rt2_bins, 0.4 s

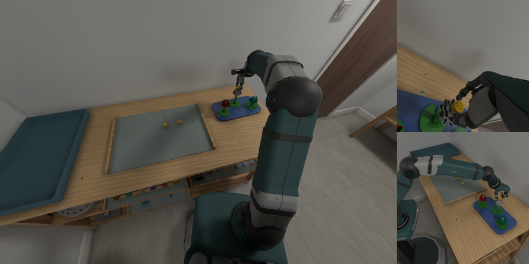R 731 11 148, 0 0 -100, 100 -1 0, 15, tips 8 24 125, 23 63 126, 7 45 70. Camera 14 181 615, 60 6 -80, 10 -99 0

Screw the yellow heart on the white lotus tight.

0 128 128 128 128 128 128 254 133 139 127 126 116 126 128 128 128
